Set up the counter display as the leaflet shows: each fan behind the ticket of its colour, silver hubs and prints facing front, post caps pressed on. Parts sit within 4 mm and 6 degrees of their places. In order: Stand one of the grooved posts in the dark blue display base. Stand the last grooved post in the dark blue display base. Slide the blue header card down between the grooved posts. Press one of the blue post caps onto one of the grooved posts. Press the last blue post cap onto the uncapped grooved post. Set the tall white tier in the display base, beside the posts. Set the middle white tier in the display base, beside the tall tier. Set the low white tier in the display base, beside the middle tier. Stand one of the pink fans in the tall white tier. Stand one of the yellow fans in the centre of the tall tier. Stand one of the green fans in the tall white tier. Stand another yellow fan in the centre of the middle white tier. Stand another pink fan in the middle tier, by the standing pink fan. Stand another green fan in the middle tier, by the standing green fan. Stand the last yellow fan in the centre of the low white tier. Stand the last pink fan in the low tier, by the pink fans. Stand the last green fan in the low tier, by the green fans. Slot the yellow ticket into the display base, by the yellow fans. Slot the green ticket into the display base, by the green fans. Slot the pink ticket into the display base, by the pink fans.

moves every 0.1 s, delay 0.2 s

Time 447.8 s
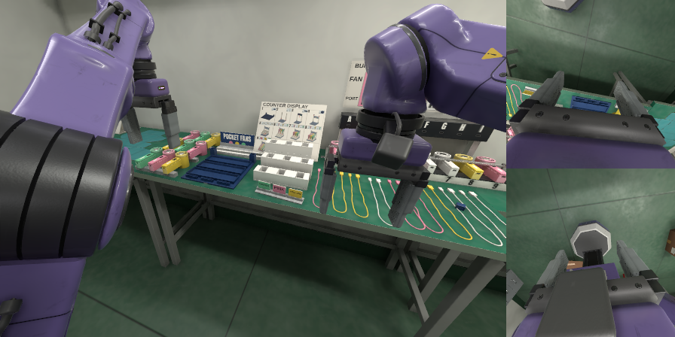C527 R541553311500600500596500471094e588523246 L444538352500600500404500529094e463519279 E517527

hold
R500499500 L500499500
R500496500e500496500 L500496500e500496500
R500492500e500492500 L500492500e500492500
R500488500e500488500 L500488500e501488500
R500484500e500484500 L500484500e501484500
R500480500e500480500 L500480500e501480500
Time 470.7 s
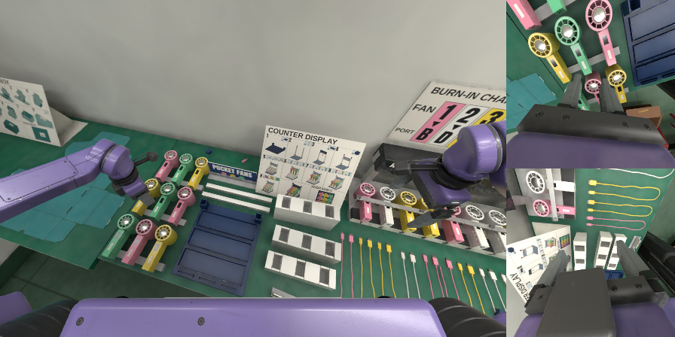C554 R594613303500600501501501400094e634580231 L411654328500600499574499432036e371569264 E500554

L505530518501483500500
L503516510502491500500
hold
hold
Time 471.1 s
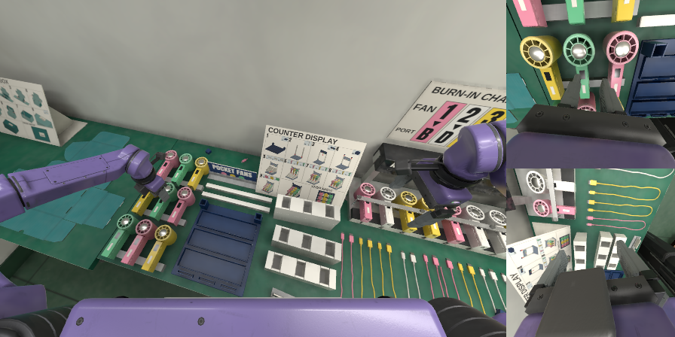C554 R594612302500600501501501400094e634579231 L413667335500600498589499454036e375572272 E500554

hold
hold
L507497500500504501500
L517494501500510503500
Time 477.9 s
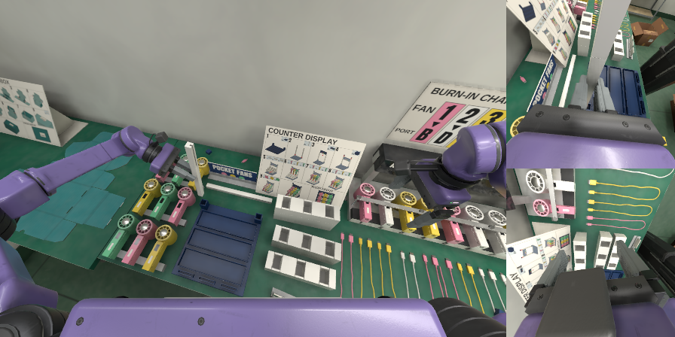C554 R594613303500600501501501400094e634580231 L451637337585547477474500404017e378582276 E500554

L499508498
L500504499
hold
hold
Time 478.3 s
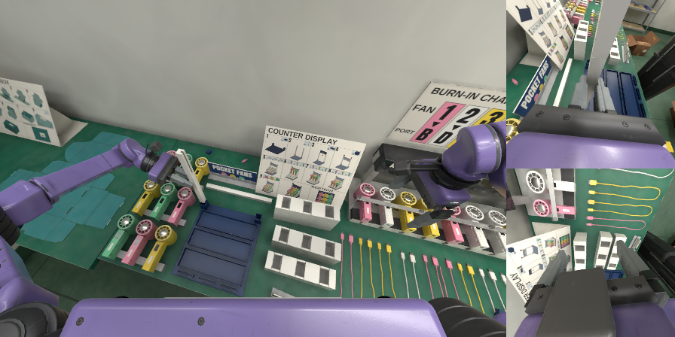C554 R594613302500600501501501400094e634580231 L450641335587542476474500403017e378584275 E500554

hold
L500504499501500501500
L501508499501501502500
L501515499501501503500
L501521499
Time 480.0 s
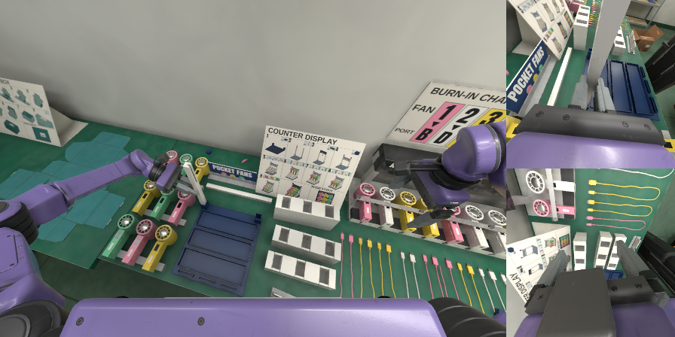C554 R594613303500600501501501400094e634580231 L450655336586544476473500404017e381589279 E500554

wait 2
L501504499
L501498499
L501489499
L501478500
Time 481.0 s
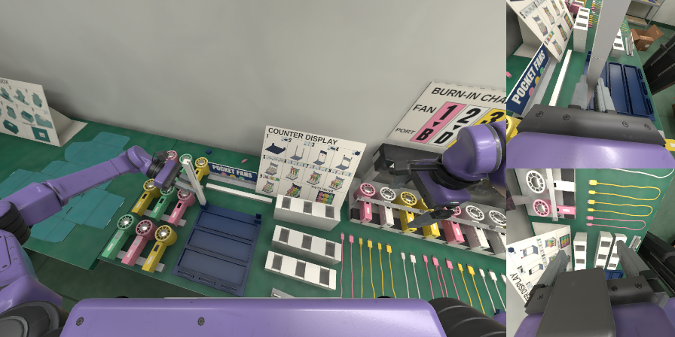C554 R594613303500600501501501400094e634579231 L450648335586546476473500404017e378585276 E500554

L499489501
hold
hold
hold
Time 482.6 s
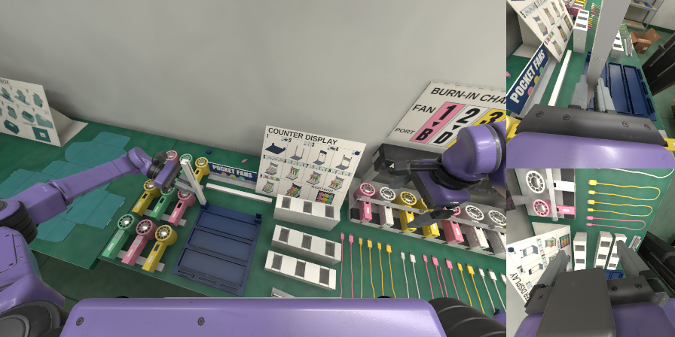C554 R594613303500600501501501400094e634580231 L449653336587543475473499404017e381589278 E500554

hold
L500503500
R500500500 L500505501
L500506501
L500508500
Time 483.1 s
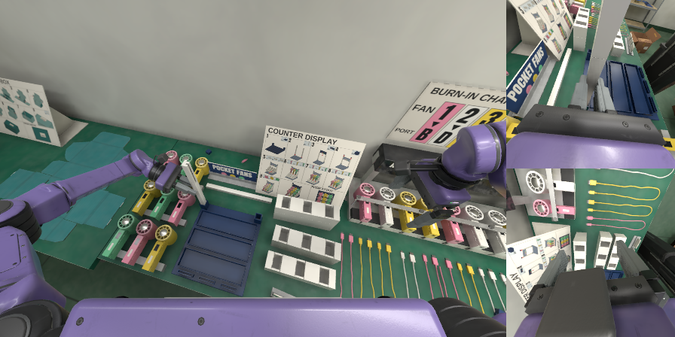C554 R594613303500600501501501400094e634580231 L449655336587543475473499404017e381590279 E500554

hold
hold
L501503500
L501497500
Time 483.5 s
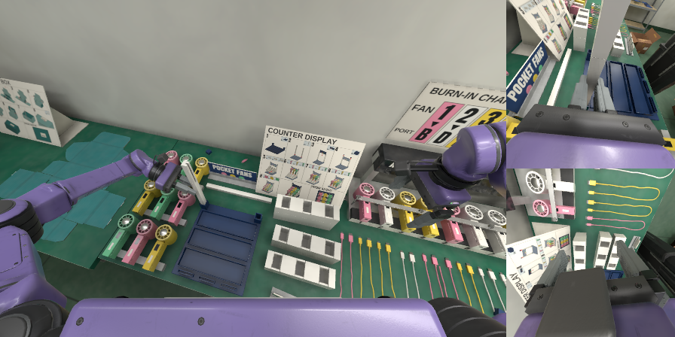C554 R594613303500600501501501400094e633580231 L449655336587542475473499404017e382590280 E500554

L501488500
L500478501500500500500
L500471500
L500470500
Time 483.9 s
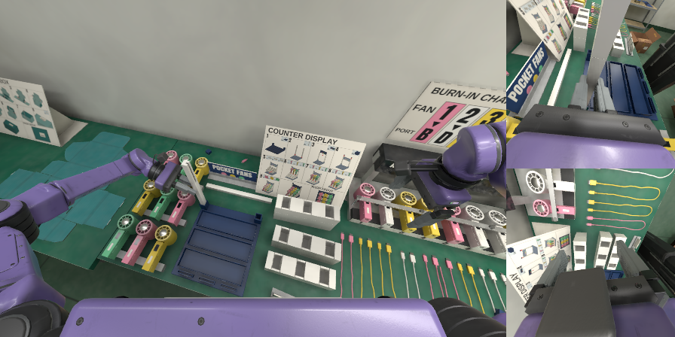C554 R594613302500600501501501400094e634580230 L449652335587543475473499404017e381588278 E500554

R500500500 L500475499
L499481500
L499489500
hold
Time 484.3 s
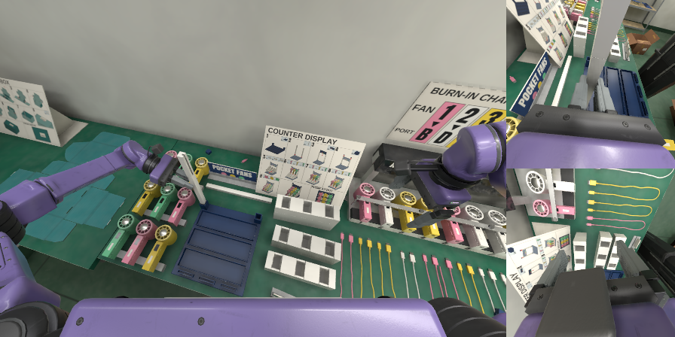C554 R594613303500600501501501400094e633580231 L449643336587543476473499404017e378585277 E500554

hold
hold
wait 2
L501500500
L502500500
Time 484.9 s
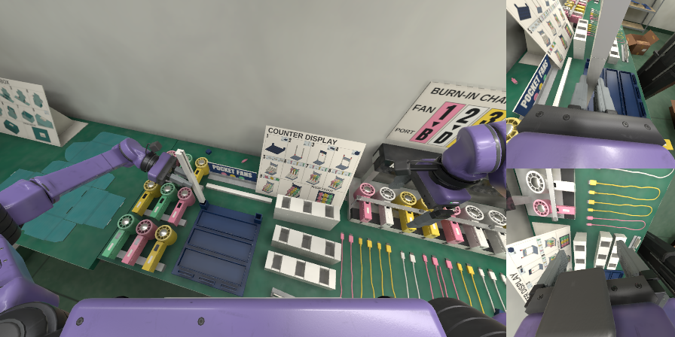C554 R594613303500600501501501400094e634580231 L449641336587543475473499404017e378584276 E500554

hold
hold
hold
L499504500
L499509500500500499500
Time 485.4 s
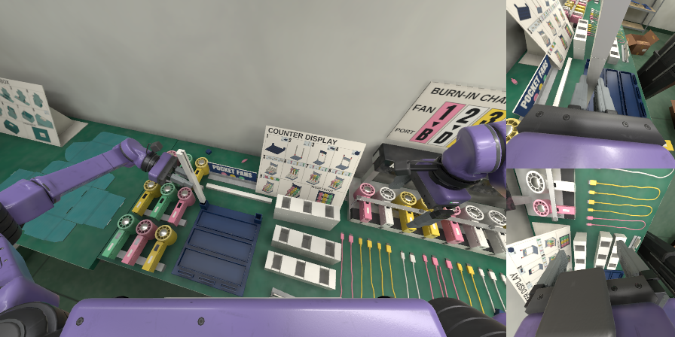C554 R594613303500600501501501400094e634580231 L449641336587543475473499404017e378584276 E500554

L499516500
L500521500
L499525500
L500527500
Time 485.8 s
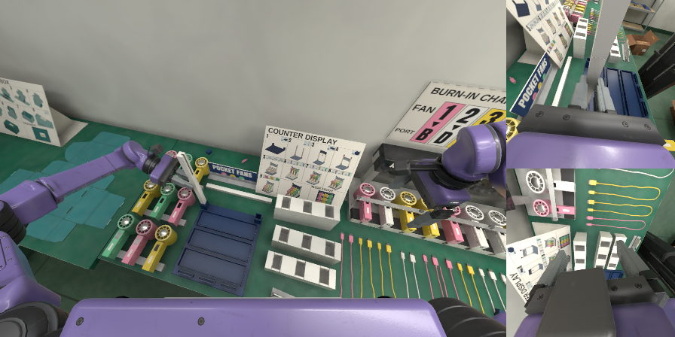C554 R594613303500600501501501400094e634580231 L449645336587542475473499404017e379585277 E500554

L500523501
L500517501
L501510500
hold
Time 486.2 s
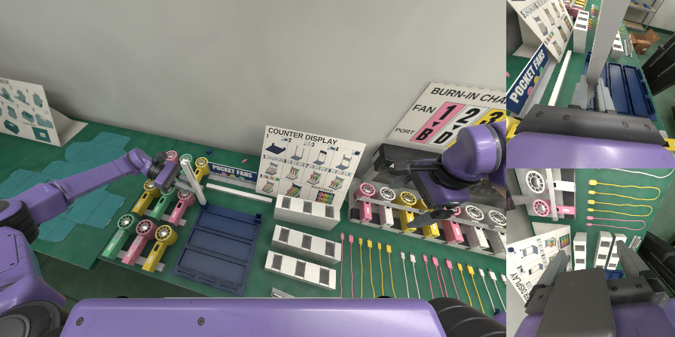C554 R594613303500600501501501400094e634580231 L449653336587542475473499404017e381589279 E500554

hold
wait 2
L500503501
L500504501
L500505500
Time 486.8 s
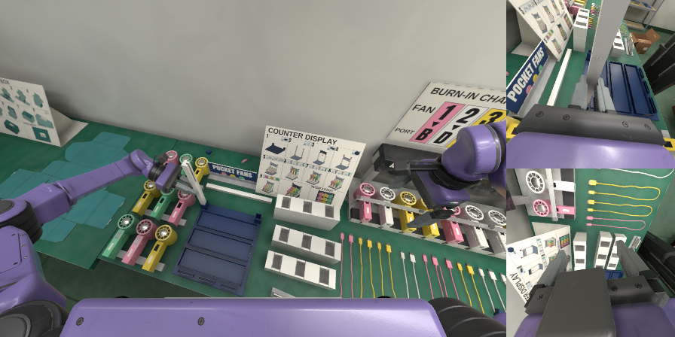C554 R594613303500600501501501400094e634580231 L449655336587542475473499404017e382590279 E500554

hold
L501506500
hold
R500500501
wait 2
L501501500
L501495500
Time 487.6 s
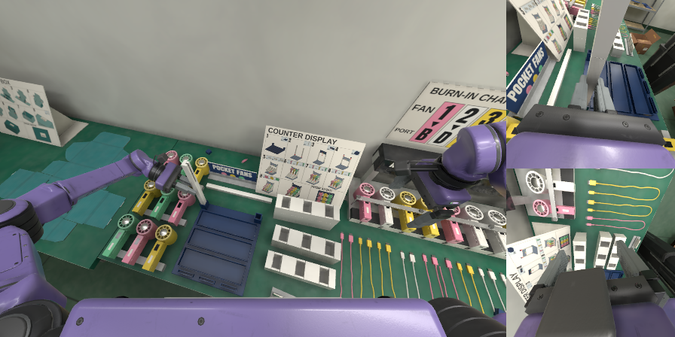C554 R594613303500600501501501400094e633580231 L449655336588542475473499404017e382590280 E500554

L501487501
L500477501
L499472500
L500471500
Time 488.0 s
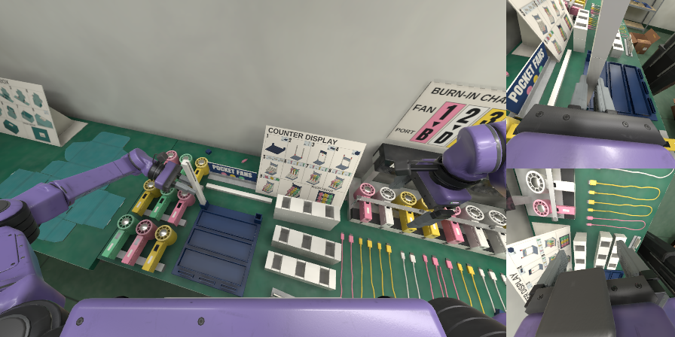C554 R594613302500600501501501400094e634580230 L449651336587542475473499404017e381588278 E500554

L500476500
L500482500
L499490500
hold
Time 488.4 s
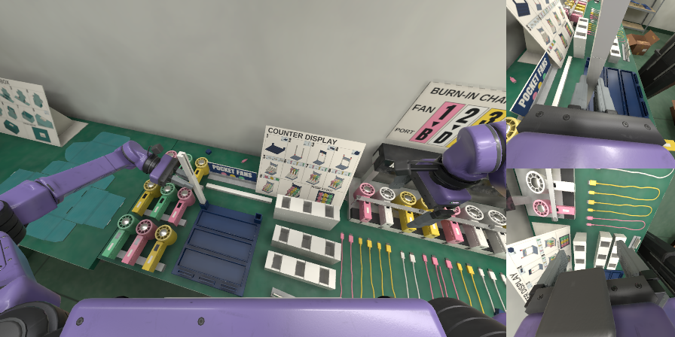C554 R594613302500600501501501400094e633580231 L449643336587542476473500404017e379585277 E500554

R500500500
hold
hold
L501504500
L501508499
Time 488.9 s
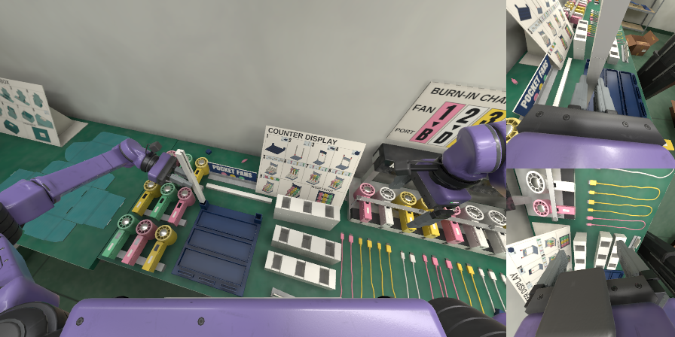C554 R594613303500600501501501400094e634580231 L449641336587542475473500404017e378584276 E500554

L501516499
L501521499
L500525500
L501526500500499499500
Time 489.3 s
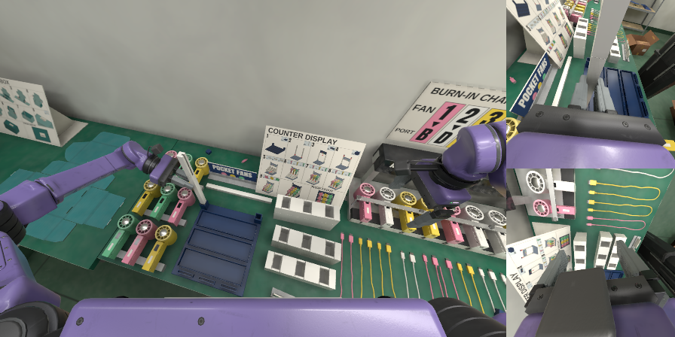C554 R594613303500600501501501400094e634580231 L449646336587542475473499404017e379586277 E500554

L500522500
L500517500
L501509499500500500500
L501504500
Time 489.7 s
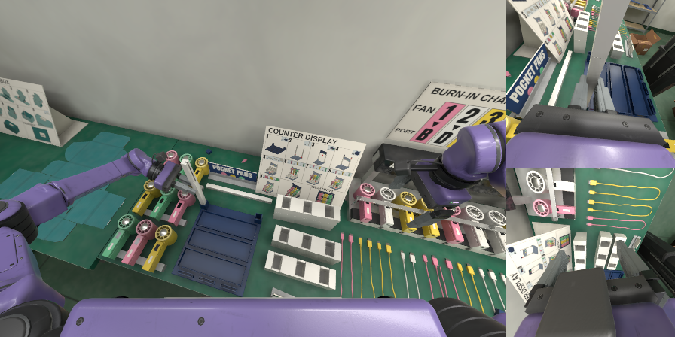C554 R594613303500600501501501400094e634580231 L449653336588541476474499403017e381589278 E500554

hold
hold
R496499507500505501460 L501502500500500500523
R492498517500510501460 L500501500
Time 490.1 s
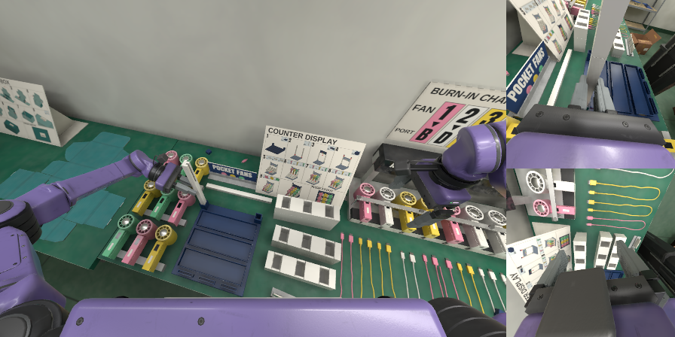C554 R594613303500600501501501400094e634580231 L449655336588542476474499404017e381590279 E500554

R484496532500520502460 L496499501
R477496544500527504500 L489495503
R471496551500534505500 L479490505500500501500
R468497553500537505500 L470484505500500502500
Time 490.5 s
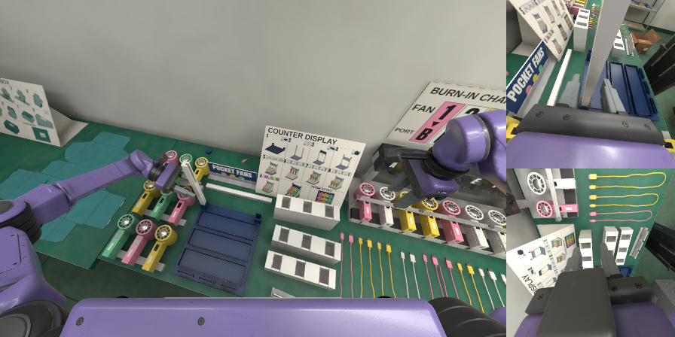C554 R590612312498600501481500402036e634574241 L448654336588542476474499404040e381590279 E500554

R467499551500538505500 L465474500501499508500
R467501548500538506500 L464465493501498515500
R468503545499539506500e483486543 L466455483502497524500
R468505541499539507500e482493540 L469448475502496531500
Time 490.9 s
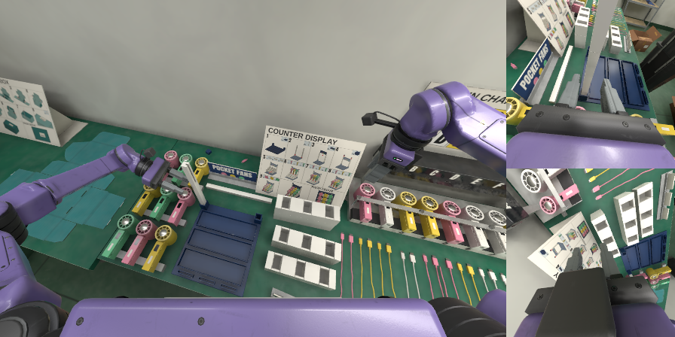C554 R580611327493600501445497417036e632565255 L438648336585547477474498403040e379586276 E500554

R468508539498539507500e482498537 L474444468503495536500
R468510536498538507500 L477444465504494539500
R468513533497538506500 L480444463505493540500
R468515529496538506500 L481444463506492539500
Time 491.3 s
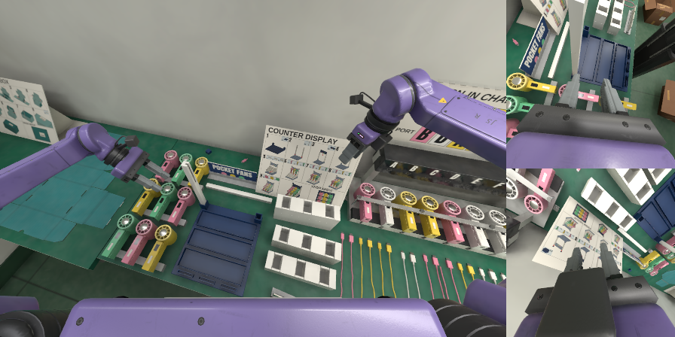C554 R569613342487599503413490451036e625560270 L428630328564575483481493402040e370574261 E500554

R468518526495538507500 L482444464507491538500
R468520523495538507500 L483447467507491535500
R468523520494538507500 L486457473506493529500
R468525516494538507500 L490468482504495521500
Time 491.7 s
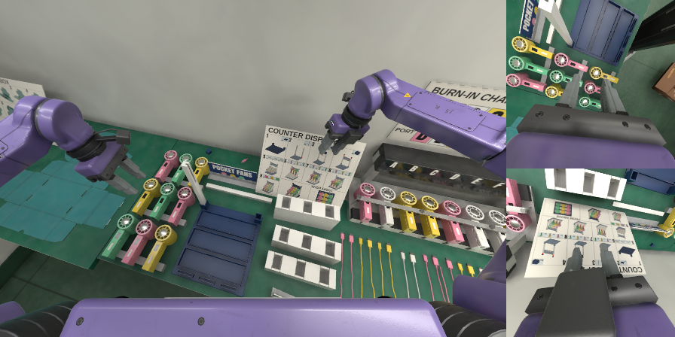C554 R557618352482598504402482495036e618561281 L421610315524597494494495400040e366571247 E500554

R468528513493538508500 L494483490
R468529510493538508500 L498492496
R468532507492538508500
R468534503491537508500
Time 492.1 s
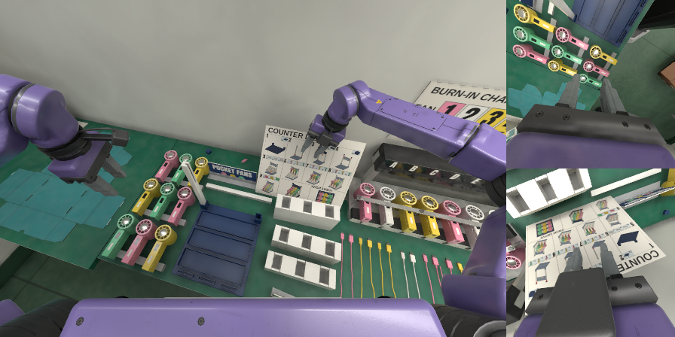C554 R544628358475597506415475546036e611567290 L417600309501600500501500400040e366569246 E500554

R468537499491537508500
R468539496490537508500
R468541493490537508500e490527507
R468543490489536508500e490531505
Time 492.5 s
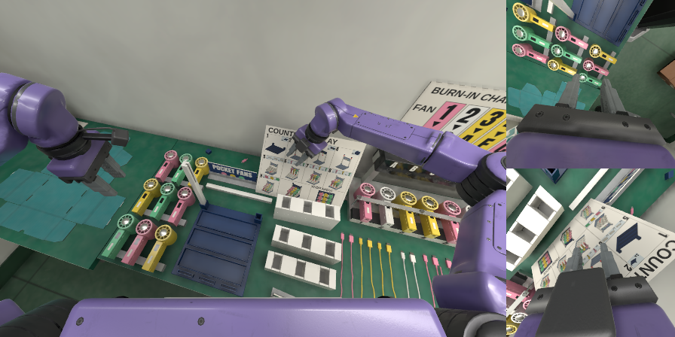C554 R533641359469595508447476581036e607574294 L418600309501600500501500400040e366569247 E500554

R468546486488536508500
R468548483488536508500 L500500500
R469549481488535508500
R471547480489532508500
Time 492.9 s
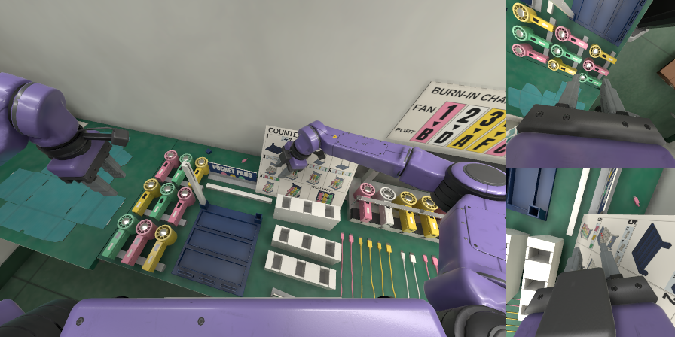C554 R523655355465593509483484597036e604582295 L418600309501600500501500400040e366569247 E500554

R477538482491526507500
R484528486493518505500
R492515492496510503500
hold
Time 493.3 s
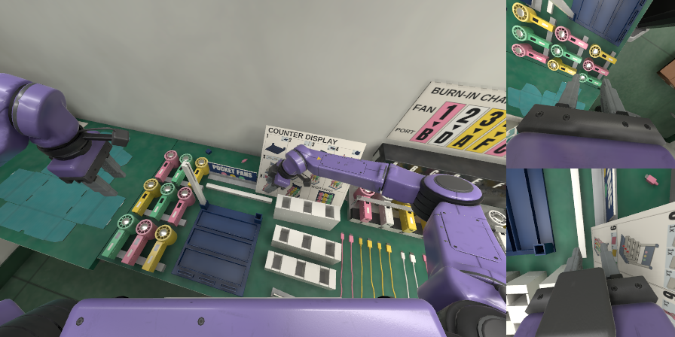C554 R513671348460591510523499597036e599594295 L418600309501600500501500400040e366569247 E500554

hold
hold
R500493497
R500483493
R500467487
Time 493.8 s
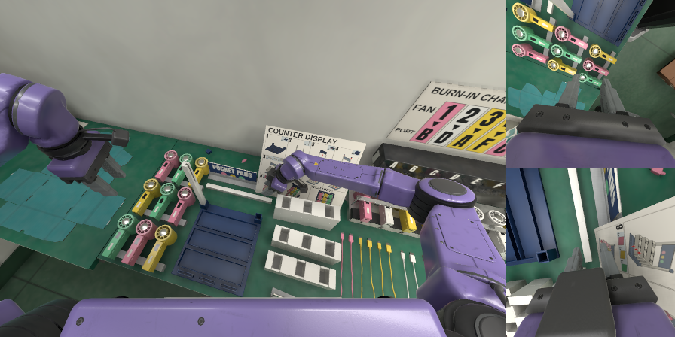C554 R512673348459591511526500597036e599595295 L418600309501600500501500400040e366569247 E500554

R500454481
R500444478
R500439476
R499437475
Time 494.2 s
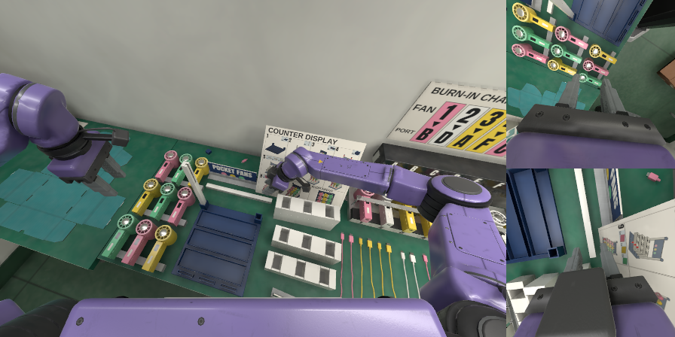C554 R512663344459591511526500596036e603590294 L418600309501600500501500400040e366569246 E500554

R499437475
R500439475
R500443477
R500454481
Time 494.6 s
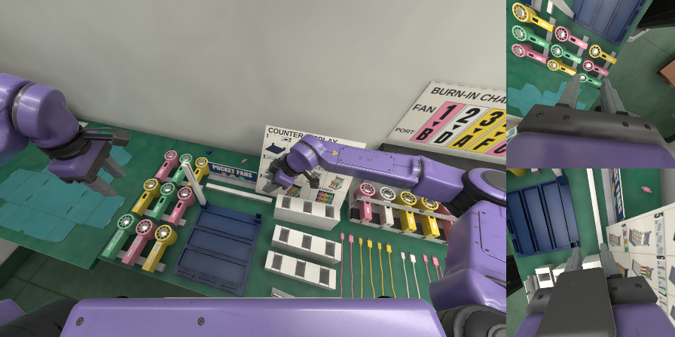C554 R512641335459591511526500596036e609581291 L418600309501600500501500400040e366569247 E500554

R500467486
R500482493
hold
hold
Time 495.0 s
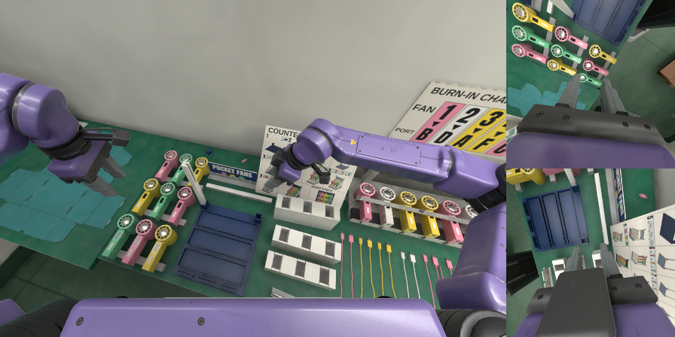C554 R512624328459591511526500596036e612573289 L418600309501600500501500400040e366569247 E500554

hold
R500500499
B501500500
B510500500
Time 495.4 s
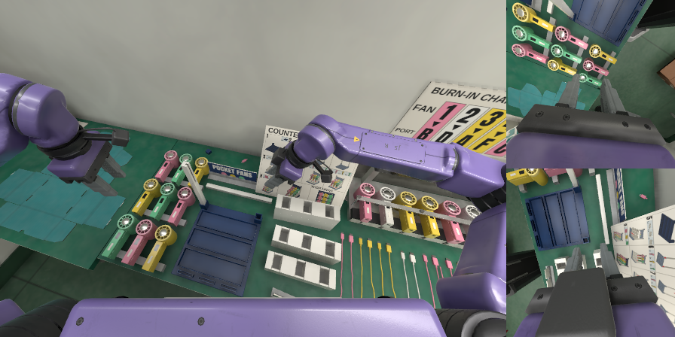C554 R512622328459591511526500597036e612573289 L418600309501600500501500400040e366569246 E500554

B523500499
B534500497
B534500497
B523500498
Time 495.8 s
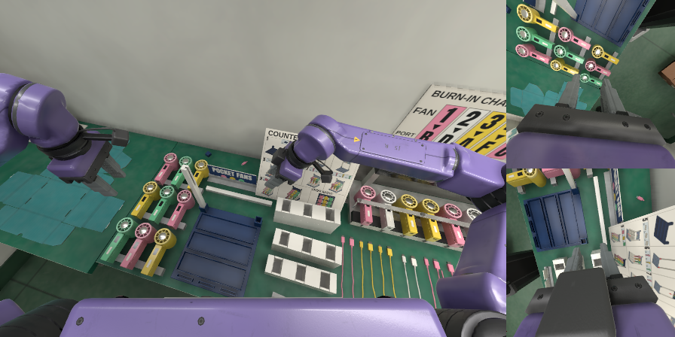C554 R512622328459591511526500597036e612573291 L418600309501600500501500400040e366569248 E500554

hold
hold
hold
hold
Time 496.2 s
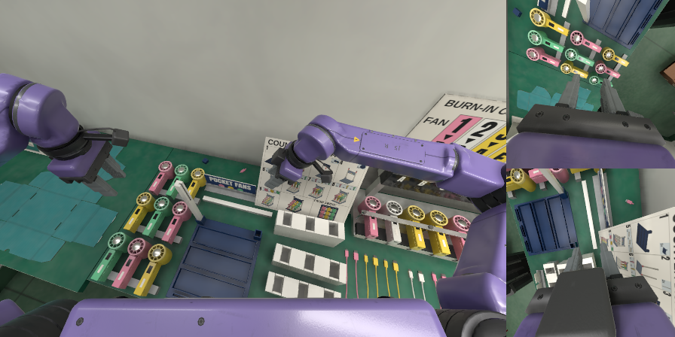C555 R512623326459591510526502597036e612572286 L418601308501600499501499400040e366568243 E500554

hold
hold
hold
hold
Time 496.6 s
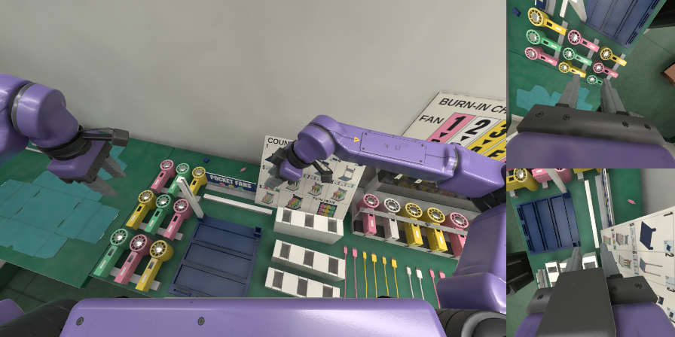C554 R512622327459591511526500597036e612573289 L418600309501600500501500400040e366569246 E500554

hold
hold
hold
hold
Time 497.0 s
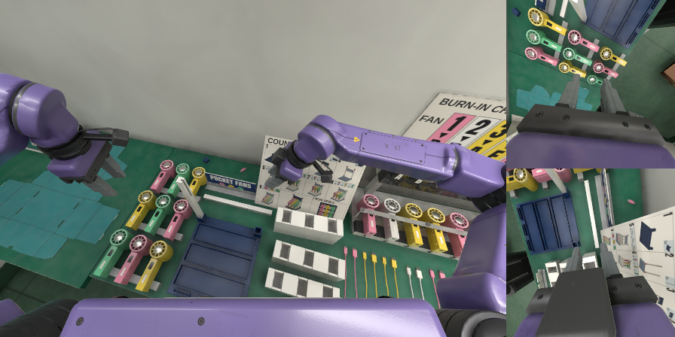C554 R512622328459591511526500597036e612573290 L418600309501600500501500400040e366569248 E500554

R499498503502496499500
R497496506504490497500
R494493512507481494500
R491491518509473491500
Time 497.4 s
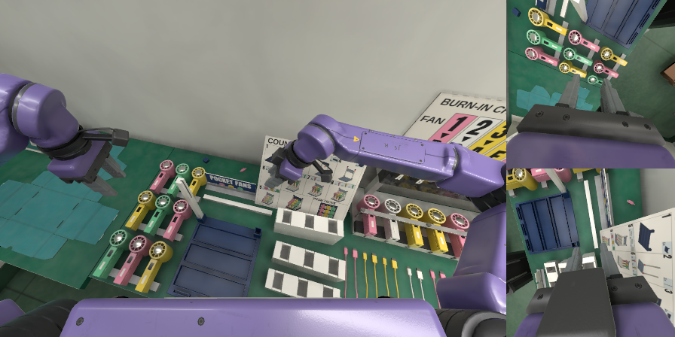C554 R512622328459591511524499597036e612573289 L418600309501600500501500400040e366569246 E500554

R488491522510467490500
R487491522511464489500
R488493520511462489500
R489495518510462489500
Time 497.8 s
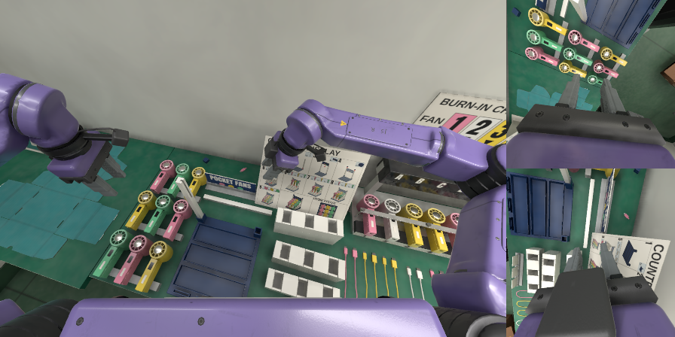C554 R509619334466594508490488599036e606568294 L418600309501600500501500400040e366569246 E500554

R489498516509461490500
R488501515508461490500
R488505513507461490500
R488507511507461490500
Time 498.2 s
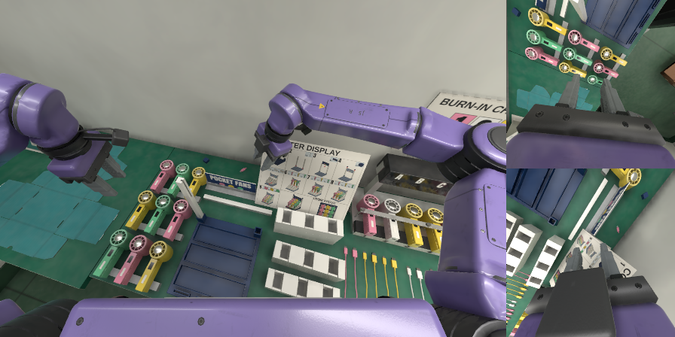C554 R505618341475597505445482581036e595563301 L418600309501600500501500400040e366569247 E500554

R488510509506461491500
R488513507505460491500
R488517505503460491500
R488521504502460492500
